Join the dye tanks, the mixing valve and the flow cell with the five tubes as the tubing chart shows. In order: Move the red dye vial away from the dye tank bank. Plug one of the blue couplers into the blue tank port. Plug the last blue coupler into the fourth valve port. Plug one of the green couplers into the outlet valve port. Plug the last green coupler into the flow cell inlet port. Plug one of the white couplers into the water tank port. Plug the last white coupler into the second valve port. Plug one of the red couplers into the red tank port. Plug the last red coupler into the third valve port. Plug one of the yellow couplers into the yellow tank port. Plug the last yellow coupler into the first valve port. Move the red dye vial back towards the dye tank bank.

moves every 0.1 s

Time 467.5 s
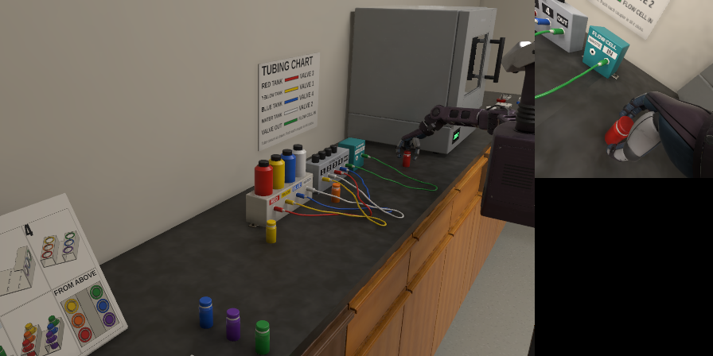C521 R638656720489598484418500557046t513510604i520569605m505569605r492534556l482533550e695606657

hold
Ri500495500m500495500
Rt500504500i500495500m500495500
Rt500503500i500495500m500495500
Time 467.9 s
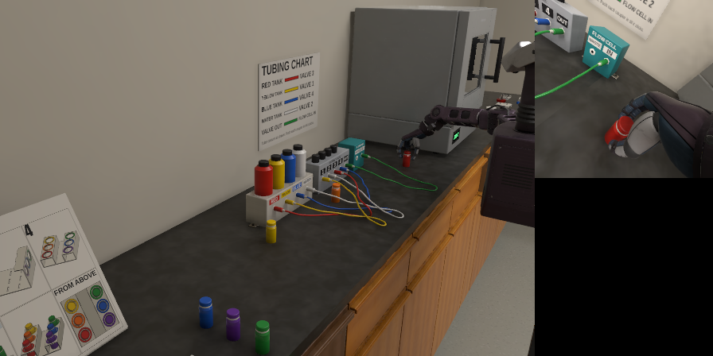C521 R638656720489598484418500557033t513516604i520562605m505562605r492534556l482533550e695606657

Rt500503500i500495500m500495500
Rt500503500i500495500m500495500
Rt500503500i500495500m500495500
Rt500503500i500495500m500495500
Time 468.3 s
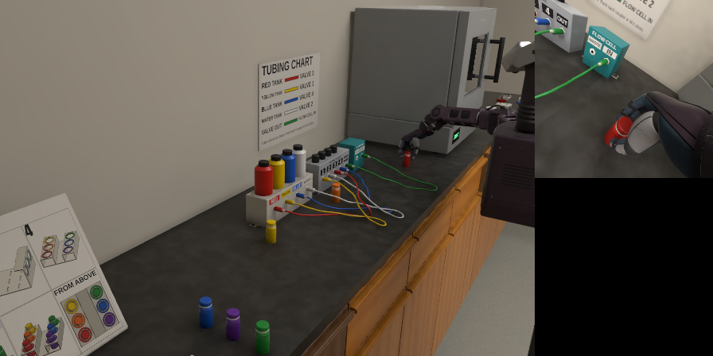C521 R638656720489598484418500557025t513519604i520556605m505556605r492534556l482533550e695606657

Rt500499500i500495500m500499500
Rt500502500i500499500m500499500
Rt500510498i500497499m500496498r500500498l500500499
Rt501518496i499494498m500493497l500500498
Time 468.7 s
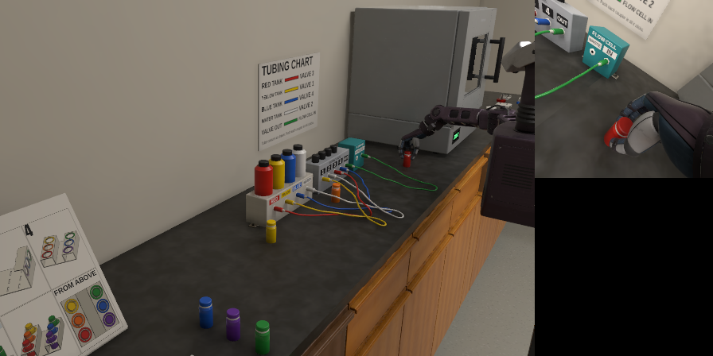C521 R638656720489598484418500557023t513520604i520555606m505555605r492534555l482533549e695606657

Rt502519495i499492497m500492496r500500497l501500498
Ri499491497m499491497l501500498
Ri499490497m499490497r500500498l501500498
Rr500500498
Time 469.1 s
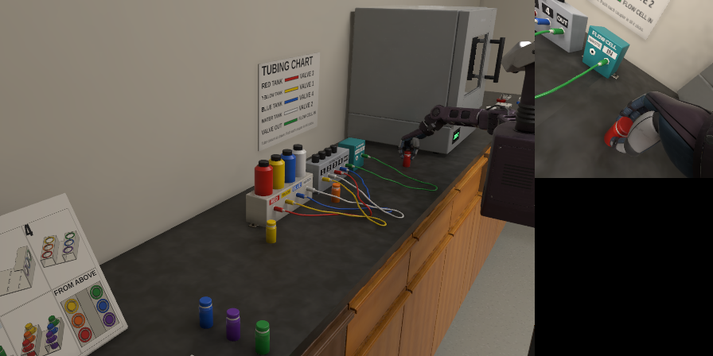C521 R638656720489598484418500557021t513521604i520554605m505554605r492533552l482533547e695606657

Rt502518495m500491497r500500498l500500498
R500495499
R500487499r500500498l500500498
R500479499
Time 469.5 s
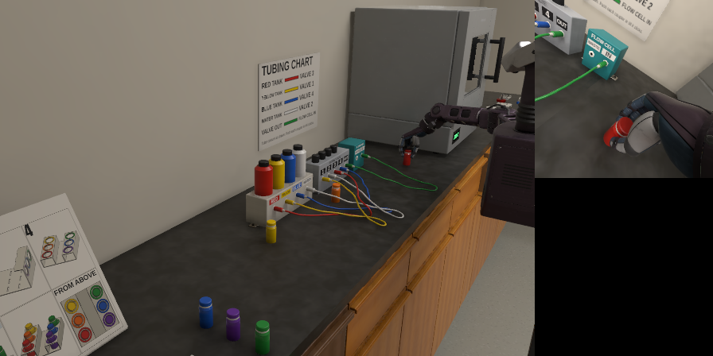C521 R638653720489598484418500557021t513520604i521554605m505554605r492533550l482533545e696605657

R500475498
R500475498r500501498l500501499
R500475498
R499476498
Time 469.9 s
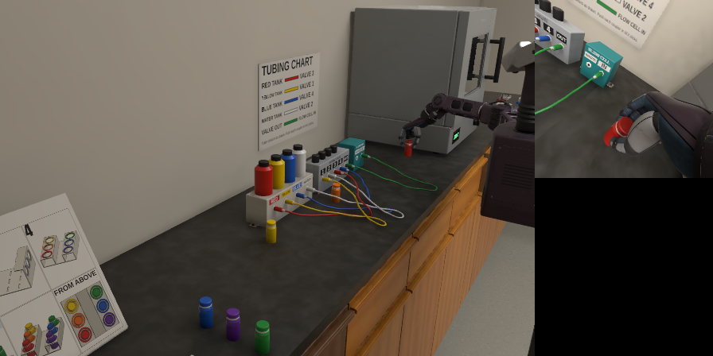C521 R639644720489598484418500557021t513520604i521554605m505554605r492534548l482534544e696602657

R499478498
R499484498
R500491499r500501499l500501499
hold
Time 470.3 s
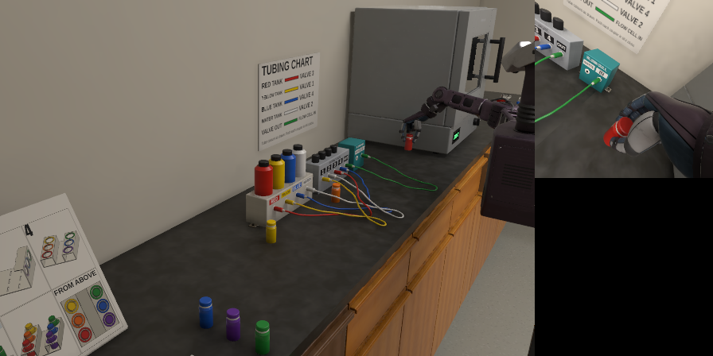C521 R638639720489598484418500557021t513520604i521554605m505554605r492535548l482535543e696601657

hold
hold
R494499487500499500500r499501500
R487499474500497500500
R481499462500495500500
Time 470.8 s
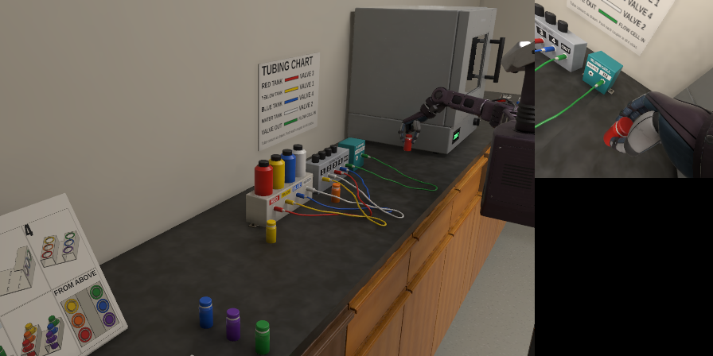C521 R636639716489598484417500556021t513520604i521554605m505554605r491536547l482535543e699601657

R477499456500494500500
R475499452500493500500
R474500450499493500500
R474500450499493500500
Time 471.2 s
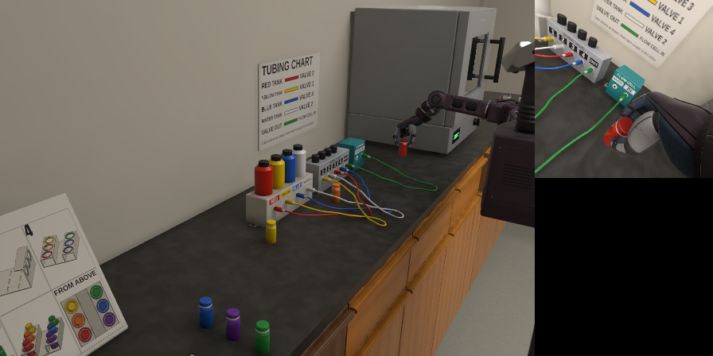C521 R627639698491598483412500548021t513520604i521554605m505554605r491536547l482535543e704601655

R474500451499493500500
R474499450500493500500
R474499451500493500500
R473499450499493501500
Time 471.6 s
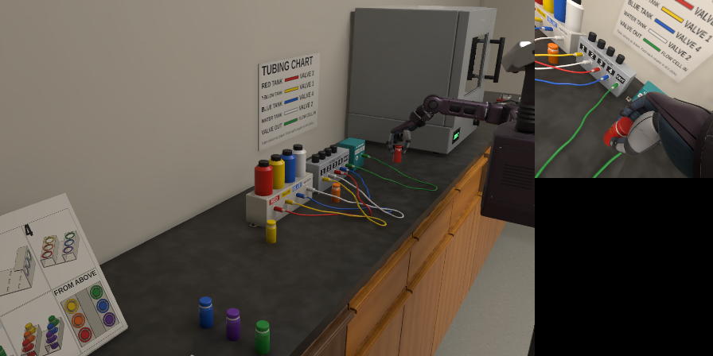C521 R617639680493598483408500540021t513520604i521554605m505554605r491536547l482535543e703601655

R474500451499493501500
R474500451499493500500
R474500451500493500500
R474500451500493500500
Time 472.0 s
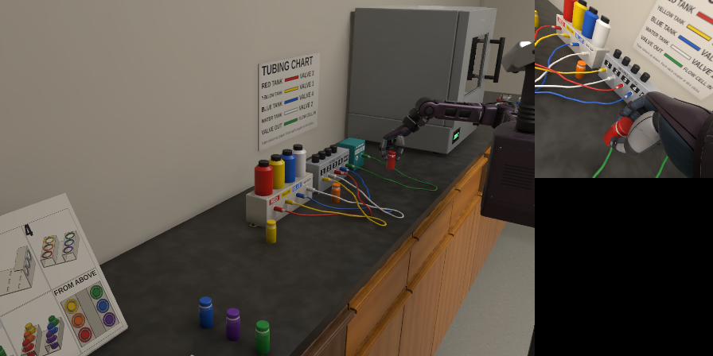C521 R606639661494598482405500532021t513520604i521554605m505554605r491536547l482535543e698602657

R474500451500493500500
R474499451500493500500
R475499451500494500500
R474499451499494500500
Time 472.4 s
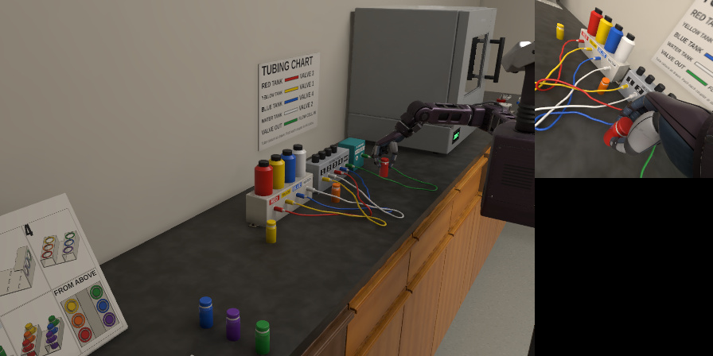C521 R597639645495598481403500524021t513520604i521554605m505554605r491536547l482535543e686603659

R474500451499493500500t503519495
R474500451500493500500
R475500451500493500500
R475499450500493500500
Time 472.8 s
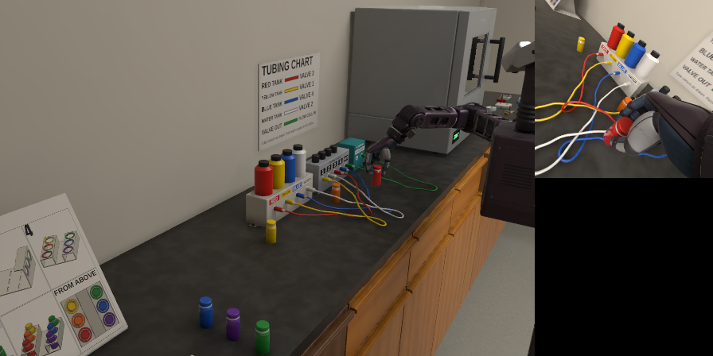C521 R586639624498598481401501514021t514521604i521554605m505554605r491536547l482535543e670604659

R475499451500493501500
R474499451500493501500
R474500451500494500500
R474500451500494500500
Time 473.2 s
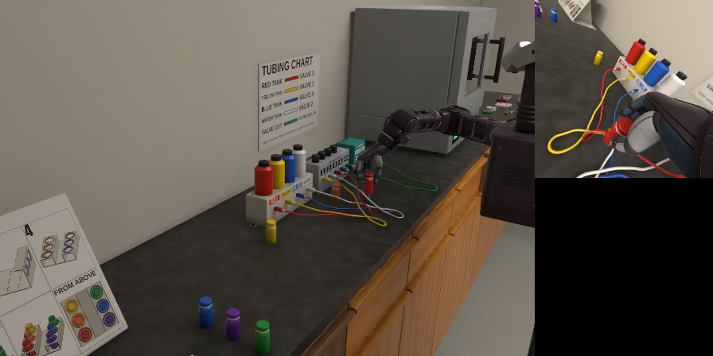C521 R576639606500598480400500505021t514521604i521554605m505554605r491536547l482535543e651605655

R475500451500493500500
R475500451500493500500
R476500452500494501500
R478504456500494501500
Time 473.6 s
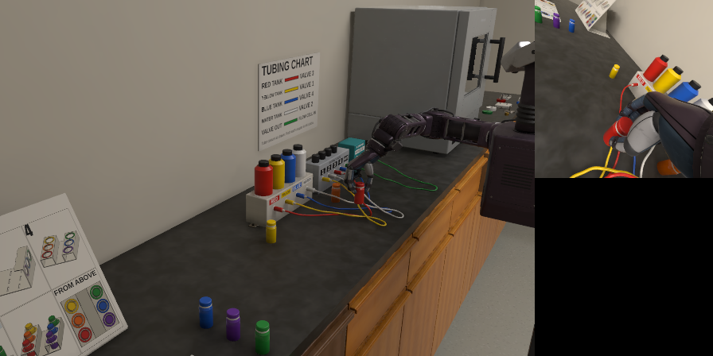C521 R565639587502598481400501496021t514521604i521554605m505554605r491536547l482535543e634605646

R482509464500495501500
R489513477
R495515489e493477496
R500514497
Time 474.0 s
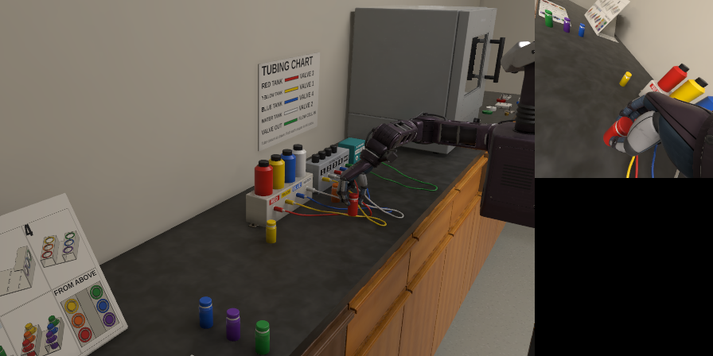C521 R560644577502598481400500491021t514521604i521554605m505554605r491536547l482535543e626605640

R501511500500500500500
R501512499
R500512499
R500512499t501518494i497490497m500492497
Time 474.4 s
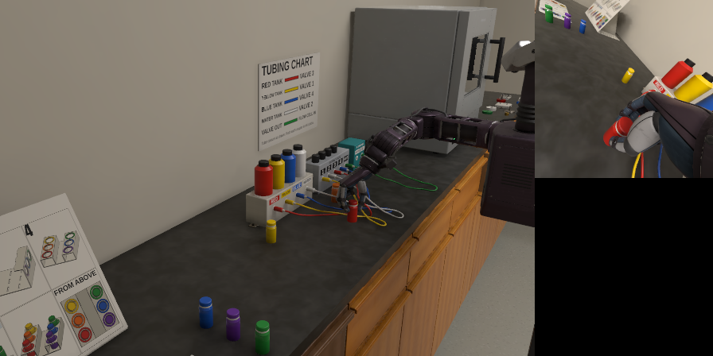C521 R560648577502598481400500491021t514521604i521554605m505554605r491536547l482535543e626604640

R500512499
R500512499
R501512499
R501512499
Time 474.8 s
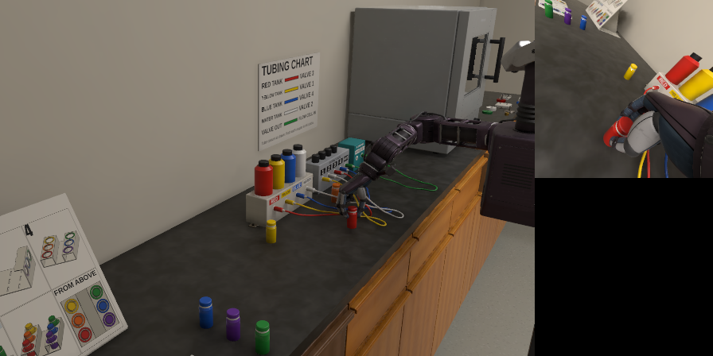C521 R560653577502598481400500491021t514521604i519554605m505554605r491536547l482535543e626607640

R501511499
R500507499
hold
Rt500518495i499490497
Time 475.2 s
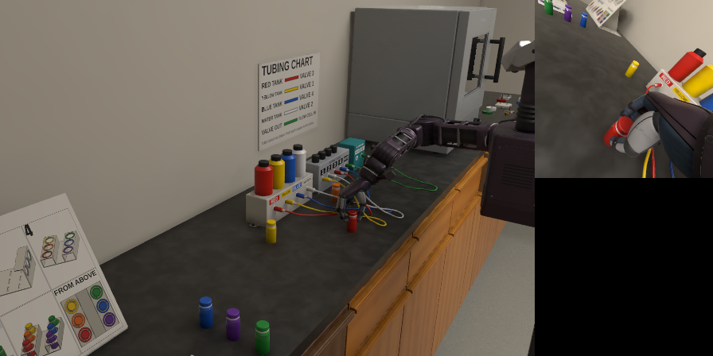C521 R560656577502598481400500491021t514521604i519554605m505554605r491536547l482535543e626609640

hold
hold
Rt500509498i500495499m500496499
Rt501500500i499500500m500499500
